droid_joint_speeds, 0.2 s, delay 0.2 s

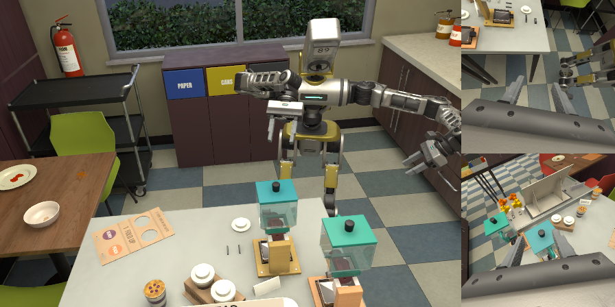R joints 119 13 -93 58 -110 72 52, 672 -89 457, 81 -5 -58, -6 -100 0, 56. L joints 86 69 -75 72 -50 95 -81, 462 353 236, 1 -71 -70, -100 -1 0, 56. Torso joints 346. Base. Camera 1620 2 1043, -80 -22 -56, -22 97 -6

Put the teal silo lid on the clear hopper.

done
